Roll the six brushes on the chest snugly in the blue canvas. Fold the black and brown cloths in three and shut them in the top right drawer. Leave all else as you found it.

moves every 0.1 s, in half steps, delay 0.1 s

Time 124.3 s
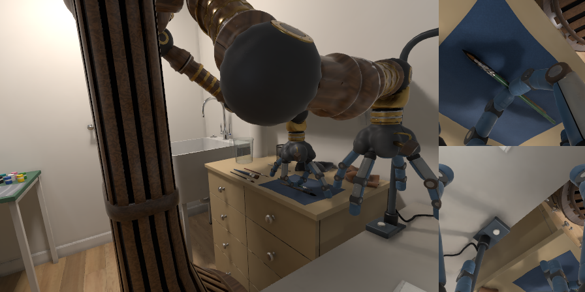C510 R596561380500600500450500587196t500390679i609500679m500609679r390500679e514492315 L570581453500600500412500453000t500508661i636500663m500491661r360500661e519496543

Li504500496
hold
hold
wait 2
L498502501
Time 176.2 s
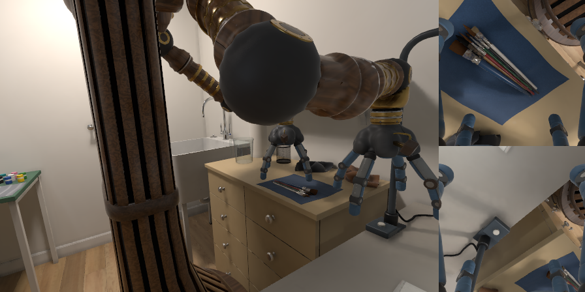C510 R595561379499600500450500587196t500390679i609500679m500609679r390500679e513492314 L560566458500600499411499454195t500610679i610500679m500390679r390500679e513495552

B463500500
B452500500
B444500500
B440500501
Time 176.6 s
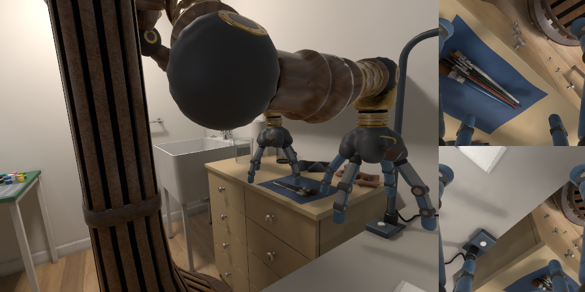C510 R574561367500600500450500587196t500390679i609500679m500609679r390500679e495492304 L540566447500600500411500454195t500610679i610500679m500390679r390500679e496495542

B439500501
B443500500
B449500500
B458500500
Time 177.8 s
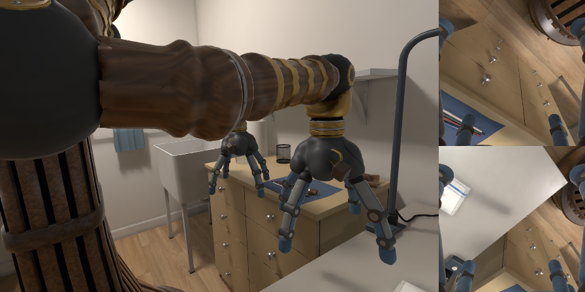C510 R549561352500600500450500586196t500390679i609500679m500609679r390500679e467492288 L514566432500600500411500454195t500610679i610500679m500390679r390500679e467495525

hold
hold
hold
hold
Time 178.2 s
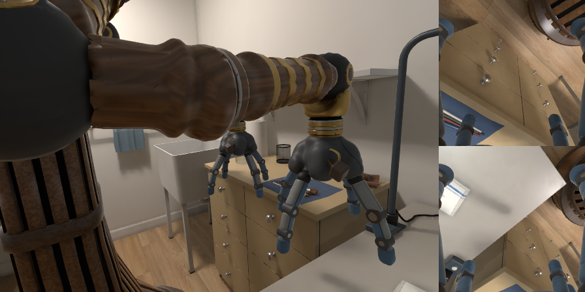C510 R549561352500600500450500586196t500390679i609500679m500609679r390500679e467492288 L514566432500600500411500454195t500610679i610500679m500390679r390500679e467495525

R498496501t500505500i495500500m500495500r505500500 L495498503501504498500t500495500i495500500m500505500r506500500
R497496503501498498500t500511500i490500500m500490500r511500500 L494496505501508498500t500489500i489500500m500510500r511500500
R496496505501496498500t500512500i489500500m500489500r512500500 L496496505502510499500t500488500i488500500m500511500r512500500
R498496506500494500500t500509500i489500500m500489500r511500500 L496496507502510499500t500491500i489500500m500511500r512500500
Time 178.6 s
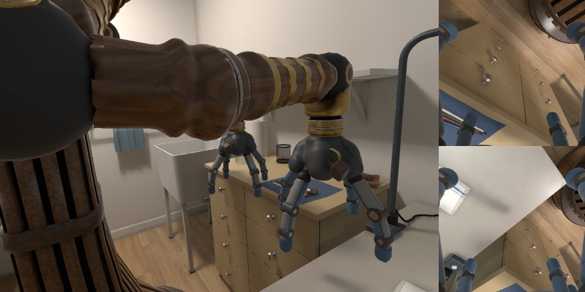C510 R549561353500600500449500586180t500401679i600500679m500600679r400500679e467492288 L514565433501600500409501459180t500600679i599500679m500400679r401500679e467494526

R500494506500494500500t500506500i489500500m500489500r511500500e505506506 L495496509502512499500t500494500i489500500m500511500r512500500
R500494506501494498500t500505500i489500500m500489500r511500500e499516512 L497496510502516499500t500495500i488500500m500511500r512500500
R500494508501494498500t500505500i489500500m500489500r511500500e495522515 L497496510503518497500t500495500i488500500m500511500r512500500
R500494508501494498500t500507500i489500500m500489500r511500500e500520515 L495494511505520497500t500493500i488500500m500511500r512500500
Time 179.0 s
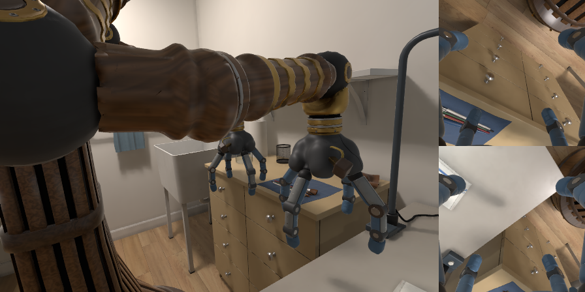C510 R550560355501600501444500583156t500409679i585500679m500585679r415500679e467494290 L514565435503600503404504471156t500591679i584500679m500415679r417500679e468492528

R500492508499492498500t500508500i489500500m500489500r511500500e504510507 L494494513505520497500t500492500i488500500m500511500r512500500
R499492510499492498500t500508500i489500500m500489500r511500500e508500502 L496496513505522497500t500491500i488500500m500511500r512500500
R501492511501490498500t500508500i489500500m500489500r512500500 L497494516505526497500t500491500i488500500m500511500r512500500
R501492511501490498500t500509500i489500500m500489500r512500500 L495494515505526497500t500491500i488500500m500511500r512500500
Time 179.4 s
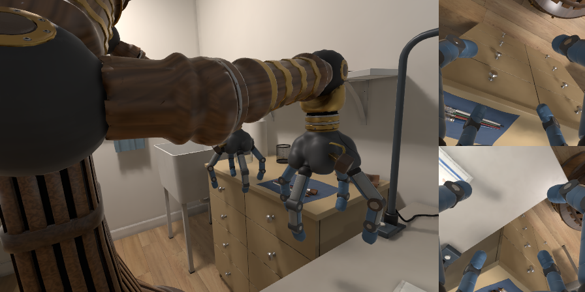C510 R550559356502600501439501579136t500418679i573500679m500573679r427500679e467495290 L513564438506600505401506487135t500581679i571500679m500427679r430500679e470488530

R500492513501490498500t500509500i488500500m500488500r512500500 L495494515506528495500t500491500i488500500m500512500r512500500
R500490515501488498500t500509500i488500500m500488500r512500500 L497494516506530495500t500491500i488500500m500512500r512500500e513472512
R500490513501488496500t500509500i488500500m500488500r512500500 L497494516506530495500t500490500i488500500m500512500r512500500e515470513
R500490513501490496500t500511500i487500500m500487500r512500500 L499496516507530496500t500488500i488500500m500513500r512500500
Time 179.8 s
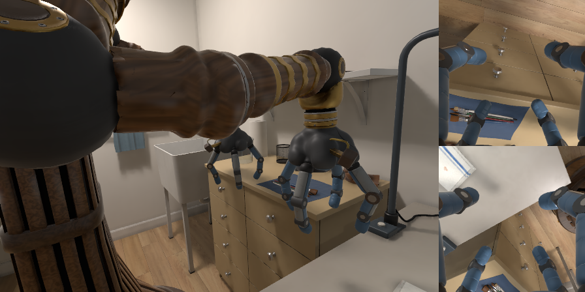C510 R551557359504600502432502573107t500431679i558500679m500558679r443500679e469494290 L514563442511599508401510513106t500568679i555500679m500442679r446500679e472483533

R500490513501490498500t500512500i487500500m500487500r513500500 L499496516507530496500t500488500i489500500m500513500r510500500
R502490513501488498500t500512500i494500500m500494500r506500500 L499496516505530497500t500488500i495500500m500506500r505500500
R502492513501488498500t500513500i494500500m500494500r505500500 L499496516505530497500t500487500i496500500m500506500r504500500
R500492515501488498500t500513500 L501496517507532496500t500491500i499500500m500502500r501500500
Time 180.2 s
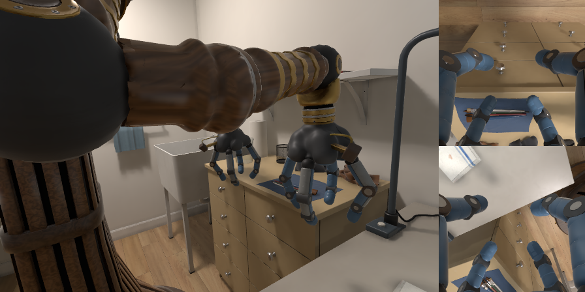C510 R552555362505600502426502567081t500448679i548500679m500548679r452500679e472492289 L514563445516598510407511536080t500551679i547500679m500452679r453500679e474478536

R500490513501488496500t500502499i493500498m500493498r507500498 L502498515507532496500t500497499i493500498m500508498r507500498e515466506
R500490513501488496500t500502500i499500500m500499500r501500500 L500500513509530496500t500497500i499500500m500501500r501500500
R500490513501488498500t500503500e508504507 L502498513511528497500t500497499i497500499m500503499r503500499
R500490513501488498500e504516514 L502498515511528499500t500493498i494500498m500507498r506500498
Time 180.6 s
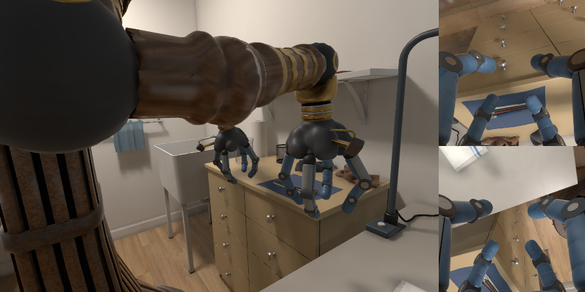C510 R553553365507600503420503560073t500453679i545500679m500545679r455500679e474492289 L515562448521597513419510557071t500547679i544500678m500456678r457500678e477471537

R500490513501488498500i501500500m500501500e502518515 L504498516511530499500t500499500i501500500m500499500r499500500
R500492515501490498500e502516513 L504500516511530497500t500500501i503500501m500497501r496500501
R502492513501490496500e508508509 L504500514511530497500r495500502
R502490513499488496500e512500501 L502500513513528500500
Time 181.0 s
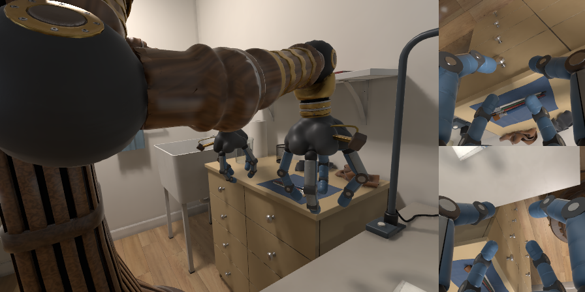C510 R553552368508600505415505553072t500454679i546500679m500546679r454500679e474495292 L517563451526595516434505575071t500546679i545500679m500455679r455500679e480464537

R500490513499488498500 L504498516513528500500
R500490513501488498500 L506498516511530497500
R500490513501488496500 L506500514511530497500
R500490513501488496500 L506500514511528497500
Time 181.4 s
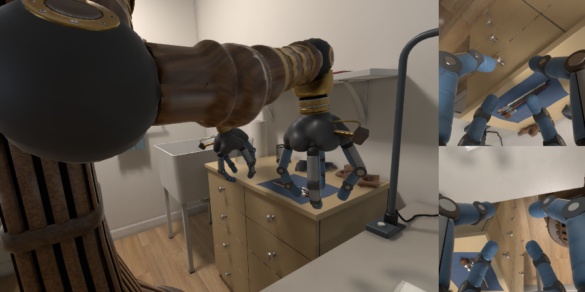C510 R554550370510599505411506545072t500454679i546500679m500546679r454500679e476493291 L519563454530594518450499587072t500546679i545500679m500455679r454500679e482459537

R500492513501490498500 L508500515511528497500e514468496
R500492513501490498500 L508500515511530499500
R500490513501488498500 L510500515513530500500
R500490513501488498500 L510500515511530497500
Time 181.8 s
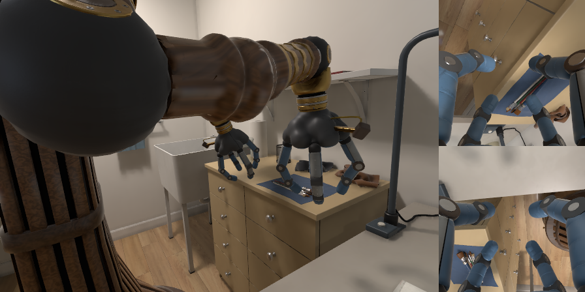C510 R555549373511599506408507538072t500454679i546500679m500546679r454500679e479492291 L521563457536591519471491595072t500546679i545500679m500455679r454500679e485452536

R500490515501488498500e508504507 L511500514511530497500
R500490515501488496500e502514513 L511500514511528499500
R502490513501488496500e500518515 L513500512511528497500
R501492511501490498500e504518516 L513502512511530497500
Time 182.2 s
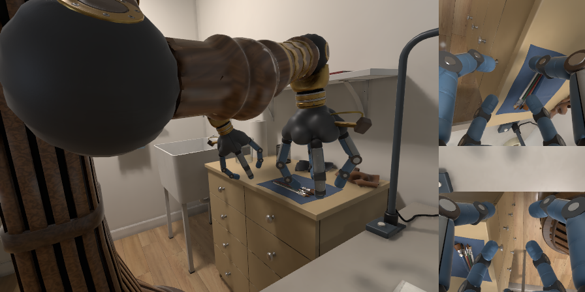C510 R556547376512599508404509528072t500454679i546500679m500546679r454500679e479494293 L525564461542589518496482598072t500546679i545500679m500455679r454500679e487446536

R500492513501490498500e507508510 L516504511513528498500
R500492513501490498500e512500503 L515508513513524498500
R501492511501490498500 L516512511513522498500
R499492510501490498500 L516516511511520497500
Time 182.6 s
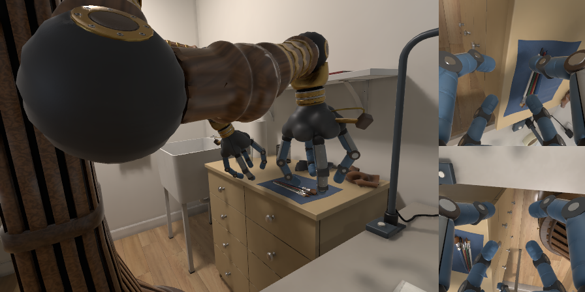C510 R557546378512599509403510520072t500454679i546500679m500546679r454500679e481495294 L529566463547586518514472595072t500546679i545500679m500455679r454500679e489442533

R499492510501492498500 L516518511512518495500e499516498
R500492508501494498500 L513520512509516496500e489532509
R500494508501494498500 L511520512509514496500e488532511
R500494508501494498500 L512516510509514496500e493526504
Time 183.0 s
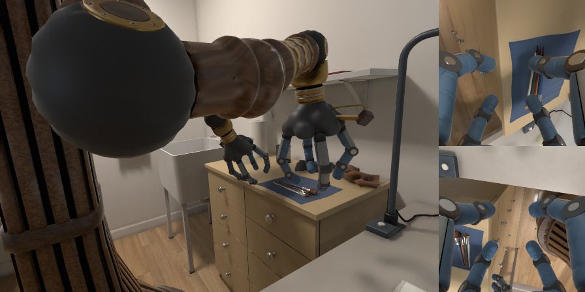C510 R557545380513599510402511516072t500454679i546500679m500546679r454500679e483494294 L533570465551584519523465591072t500546679i545500679m500455679r454500679e488447534

R498494506501494498500 L510514507507514498500e493522504
R499496504501494498500 L510512507505512497500e492518506
R499496504 L507510506505508497500e492520506
R499496504500498500500 L503508505504506499500e492518506
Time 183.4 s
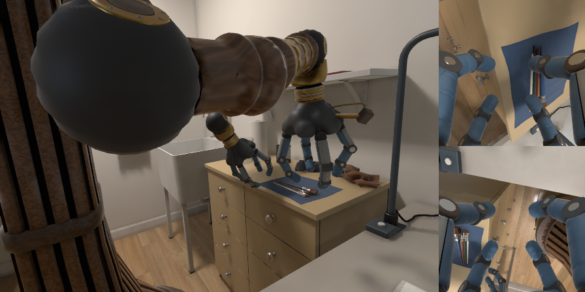C510 R557544381513598511401512512072t500454679i546500679m500546679r454500679e483493293 L535573467553582519531460586072t500546679i545500679m500455679r454500679e486451535

L501504502502504499500e494512505
hold
L498498501
hold
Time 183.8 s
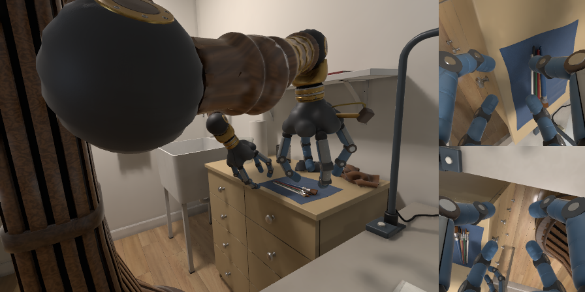C510 R557544381513599511401512512072t500454679i546500679m500546679r454500679e484493294 L536574467554582519532459586072t500546679i545500679m500455679r454500679e485453535

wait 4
R496500501
R496504499501500498500
R498506499499502498500e492512506
R498508499e493516510
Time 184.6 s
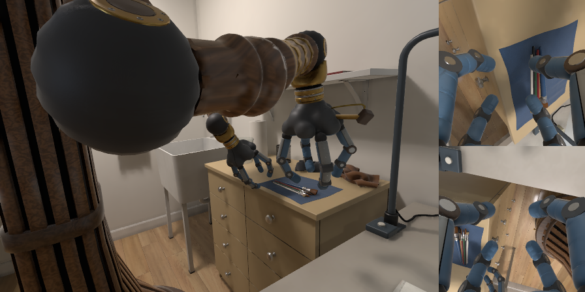C510 R558545381514598511402513512072t500454679i546500679m500546679r454500679e483494294 L536574467554582519532459586072t500546679i545500679m500455679r454500679e485452535

R496510501501502498500e491516510
R496512501501502498500e487516509
R496514501499502498500e488518513
R496516499499504498500e485520514
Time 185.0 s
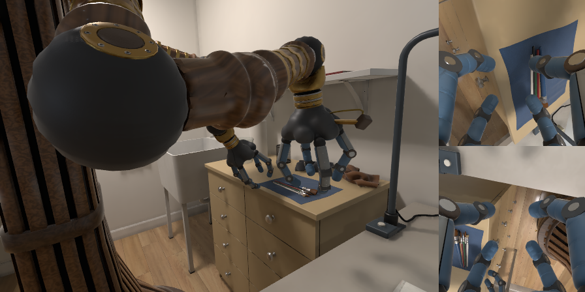C510 R557548381516598510402514514072t500454679i546500679m500546679r454500679e479498296 L536574467554582519532459586072t500546679i545500679m500455679r454500679e485452535

R496516499499504498500e483524516
R496518501499504498500e482526518
R495520503499504498500e480528519
R496522501499506496500e477528520
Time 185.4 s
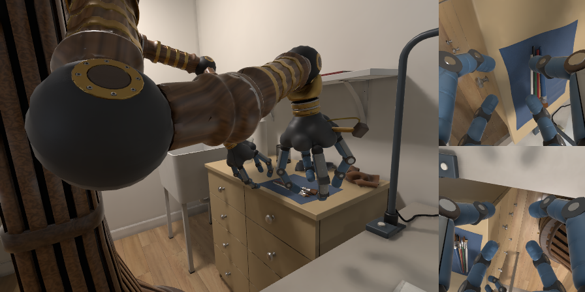C510 R557553381518598510403516517072t500454679i546500679m500546679r454500679e475503300 L536574467554582519532459586072t500546679i545500679m500455679r454500679e485452535

R495522503499506496500e477530522
R494522505499504496500e476532526
R496520507499504496500e476532531
R496522507497506495500e475534534
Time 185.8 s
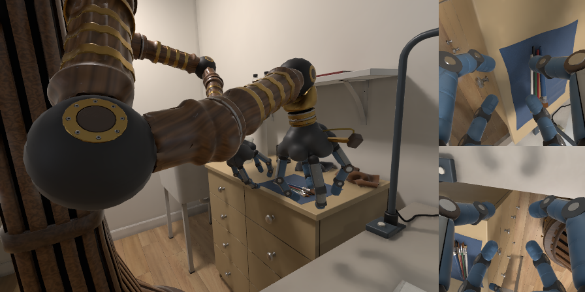C510 R557558382521597509404519521072t500454679i546500679m500546679r454500679e468510305 L536574467554582519532459586072t500546679i545500679m500455679r454500679e485453535

R498522508497506495500e474534538
R499522510497506495500e476536541
R499520512498508493500e475536543
R500518515498508493500e476536547
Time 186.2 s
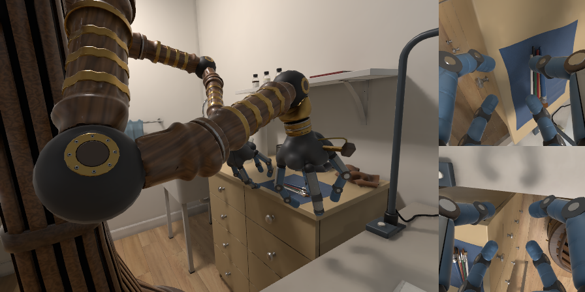C510 R557563384525597506406523526072t500454679i546500679m500546679r454500679e462517313 L536574467554582519532459586072t500546679i545500679m500455679r454500679e485453535

R502516515498506493500e477534550
R503516518498506493500e478534554
R505512518496508493500e481534559
R508508521496508493500e484534562
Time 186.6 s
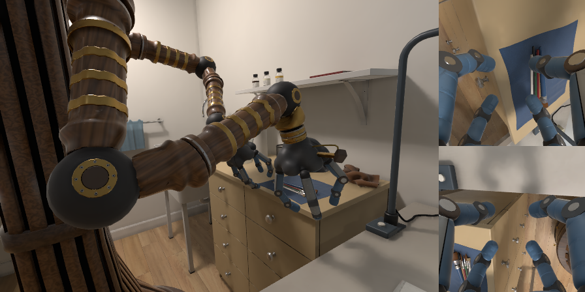C510 R559566387530595503408527530072t500454679i546500679m500546679r454500679e456525324 L536574467554582519532459586072t500546679i545500679m500455679r454500679e485452535

R510506522496508493500e485532564
R512502522496508491500e486532569
R514498525496508491500e487530571
R516494523495508490500e493526575
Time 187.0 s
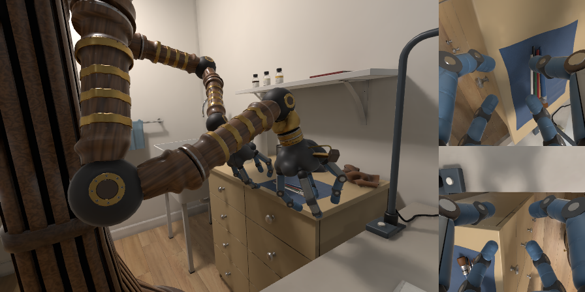C510 R563567392536593499413534535072t500454679i546500679m500546679r454500679e453531338 L536574467554582519532459586072t500546679i545500679m500455679r454500679e485453535

R518490524494508492500e496524578
R520486525496508493500e498522579
R518484524496508493500e501518575
R514486523495506494500e501514567
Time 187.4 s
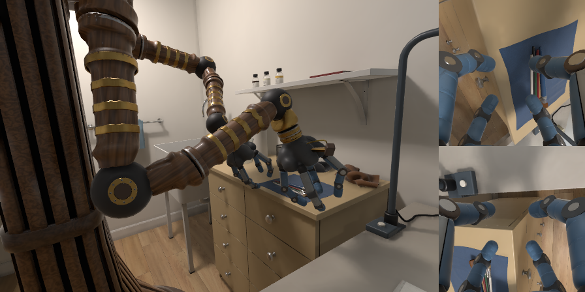C510 R567565397541591494417540538072t500454679i546500679m500546679r454500679e452536354 L536574467554582519532459586072t500546679i545500679m500455679r454500679e485453535

R509488519e502510557
R504492516e501508546
R498496514500500500500e499506537
R494498513501498502500e498504529
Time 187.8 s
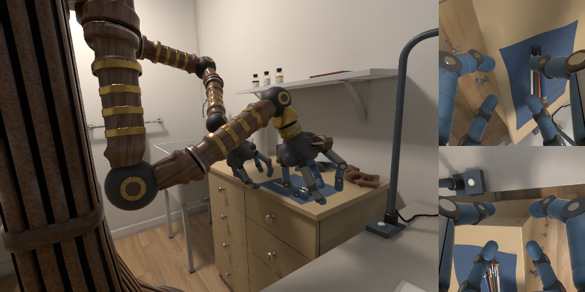C510 R568564400541591493417540539072t500454679i546500679m500546679r454500679e451537364 L536574467554582519532459586072t500546679i545500679m500455679r454500679e485453535

R490500512503498503500e499502525
R488502513505496506500e498502522
R488504513505496506500e498502520
R488504513503496505500e499502518
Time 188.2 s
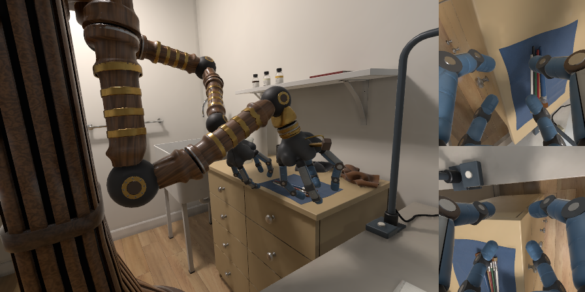C510 R566565403538593497414536537072t500454679i546500679m500546679r454500679e450538368 L536574467554582519532459586072t500546679i545500679m500455679r454500679e485453535

R488502513503496505500e501502519
R490500514505494506500e501502519
R492498512505494504500e503500520
R492498512503494503500e503500518
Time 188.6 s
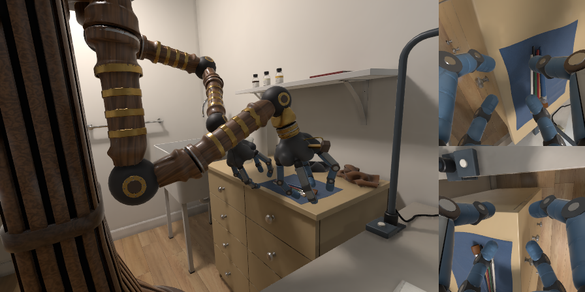C510 R565565406535594501412532535072t500454679i546500679m500546679r454500679e449538371 L536574467554582519532459586072t500546679i545500679m500455679r454500679e485453535

R492498512503496503500e504500516
R492496512505496504500e506502516
R495496511505494504500e508502517
R497494512503494503500e508500515
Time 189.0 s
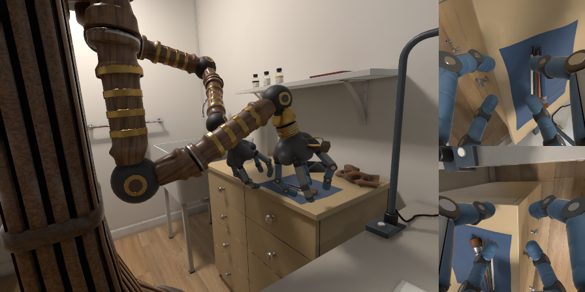C510 R564565408532594505410529533072t500454679i546500679m500546679r454500679e449538374 L536574467554582519532459586072t500546679i545500679m500455679r454500679e485453535

R497494512503494503500e509498513
R497494510504496501500e509500513
R500494508504496501500e509502513
R499492510504494501500e511500512
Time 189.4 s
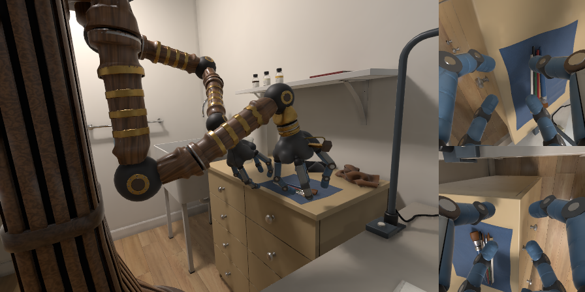C510 R564564411531595509408527530072t500454679i546500679m500546679r454500679e450538376 L536574467554582519532459586072t500546679i545500679m500455679r454500679e485453535

R500492508504494501500e509498511
R500492506502496501500e510500509
R500492506502496501500e512500508
R500490506504494501500e510500507
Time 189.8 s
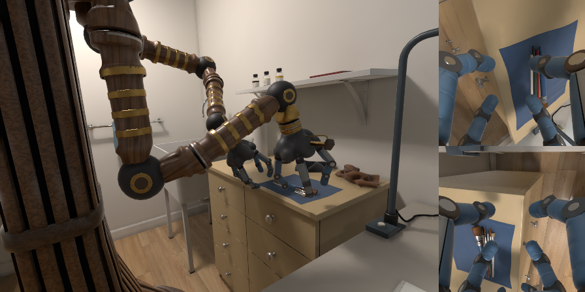C510 R564562413529595513407525526072t500454679i546500679m500546679r454500679e452538378 L536574467554582519532459586072t500546679i545500679m500455679r454500679e485453535

R501490504e510500507
R501492504502496501500e510500507
R501492504502494501500e511500505
R503492503502494501500e511500505
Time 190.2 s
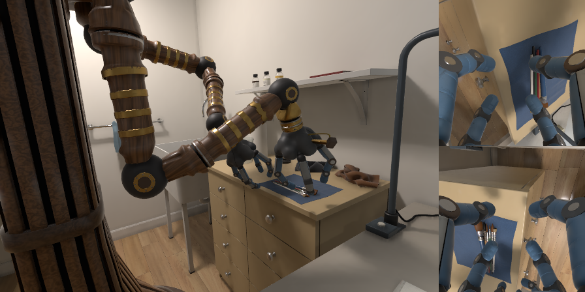C510 R565561414528595515406524523072t500454679i546500679m500546679r454500679e453538379 L536574467554582519532459586072t500546679i545500679m500455679r454500679e485453535

R503492503502496499500
R502492501502496499500
R499490502502496501500
R502492501502496501500
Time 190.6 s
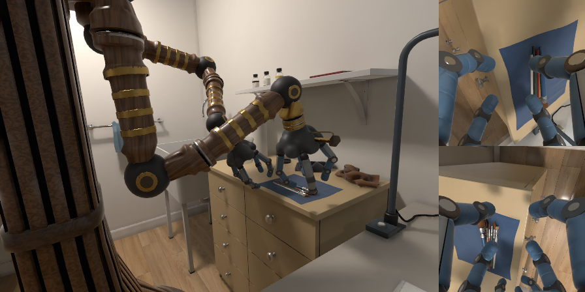C510 R566559414528594518405524521072t500454679i546500679m500546679r454500679e454538380 L536574467554582519532459586072t500546679i545500679m500455679r454500679e485453535

R502492501
R500492500500496500500
R500492500500496500500
R502494501501496498500
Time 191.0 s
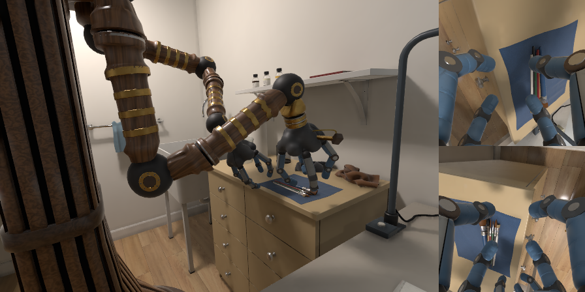C510 R566558414527594519405524518072t500454679i546500679m500546679r454500679e456538380 L536574467554582519532459586072t500546679i545500679m500455679r454500679e485453535

R502494501
R500494500502498501500
R501494498502496501500
R501494498
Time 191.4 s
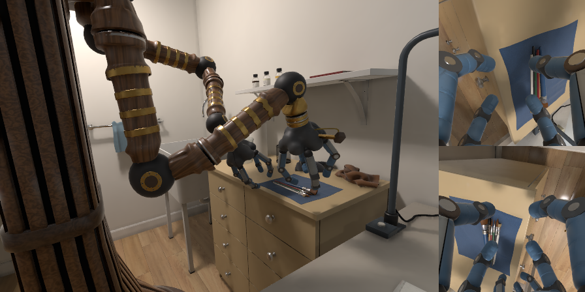C510 R567557414527594520404524516072t500454679i546500679m500546679r454500679e457538380 L536574467554582519532459586072t500546679i545500679m500455679r454500679e485453535

R498494499500498500500
R498496499
R498496499501498498500
R498496499
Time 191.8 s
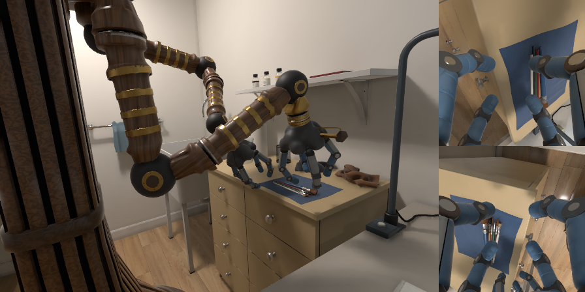C510 R568557414527594521404524515072t500454679i546500679m500546679r454500679e457538380 L536574467554582519532459586072t500546679i545500679m500455679r454500679e485453535

R498496499500498500500
R500496500
hold
R498498499
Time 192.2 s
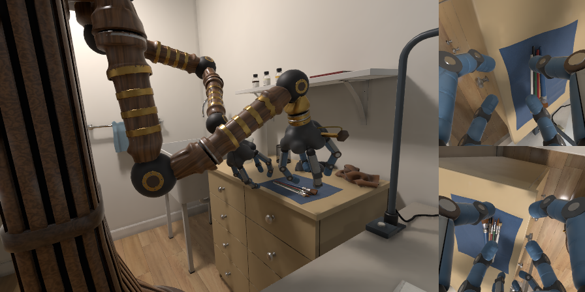C510 R568556413526594521404524514072t500454679i546500679m500546679r454500679e458538379 L536574467554582519532459586072t500546679i545500679m500455679r454500679e485453535

R498496499
R498496499500498500500
hold
hold
R493500504t500499500i501500500m500501500r499500500 Lt500501500i502500500m500498500r498500500
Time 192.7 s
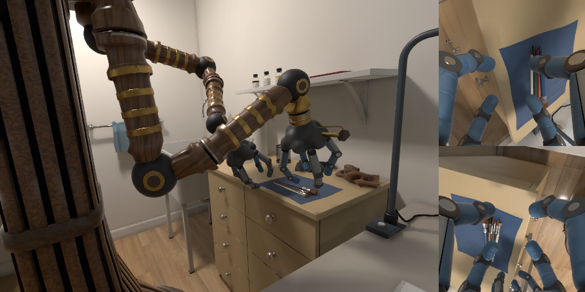C510 R568556413526594522404524513072t500454679i546500679m500546679r454500679e459538379 L536574467554582519532459586072t500546679i545500679m500455679r454500679e485453535

R490504507501500498500t500497500i503500500m500503500r497500500 L498498499499500502500t500503500i504500500m500496500r497500500
R486506511 L498500499499500504500i503500500m500497500
R483508514501500498500 L498500501499500504500
R483512516503500497500 L498500501499500504500
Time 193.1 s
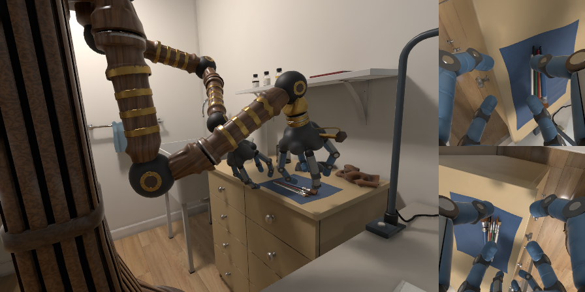C510 R566557415527594522404524513077t500452679i548500679m500548679r452500679e455538380 L536574467552583518533460586077t500549679i548500679m500452679r452500679e485452535

R480516517503500497500 L498500501497500503500
R477518520503500497500 L498502501496500505500
R479518521501500496500 L498502501498500506500
R481520522501500496500 L498504499498500506500
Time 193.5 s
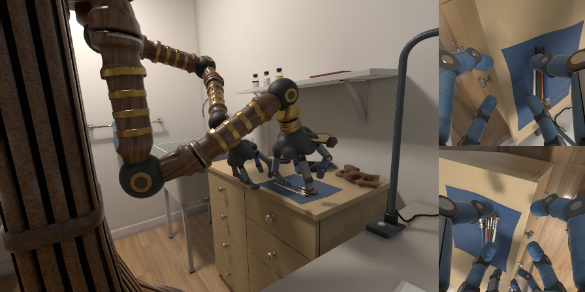C510 R562561419529593524404526514078t500451679i549500679m500549679r451500679e448538380 L536575467550585517534463586078t500549679i548500679m500452679r451500679e485451536

R482520520503500497500 L498506499498500506500
R482522518503500497500 L499506502498500506500
R484522518503500497500 L499506502498500508500
R486524519503500497500 L499506502498500508500
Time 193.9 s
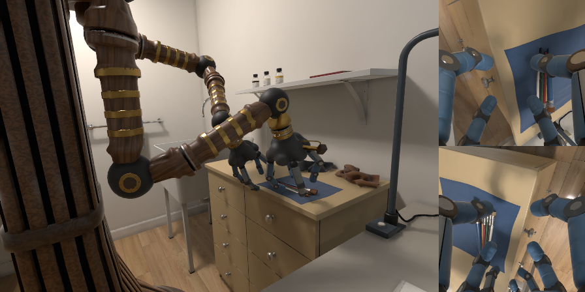C510 R559566423531592525405528514078t500451679i549500679m500549679r451500679e442538380 L536576467546588516536466587078t500549679i548500679m500452679r451500679e485451536

R487524517503500497500 L498506499498500506500
R489524518 L498506499496500505500
R488526519501500498500 L498508501496500505500
R492526519 L499508502499500504500
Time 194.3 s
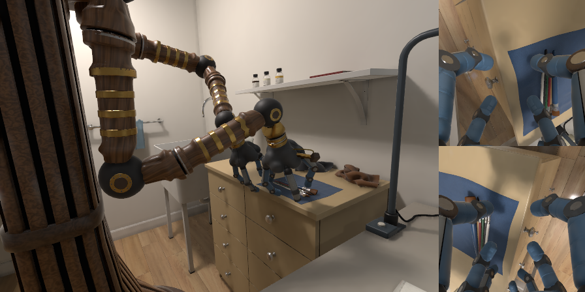C510 R557572427532591527405529515078t500451679i549500679m500549679r451500679e438537380 L536578467541590514537469588078t500549679i548500679m500452679r451500679e485451536

R493526517 L498510499
R496526513 L500512500
R497526510 L501512502
R498522506 L499510502
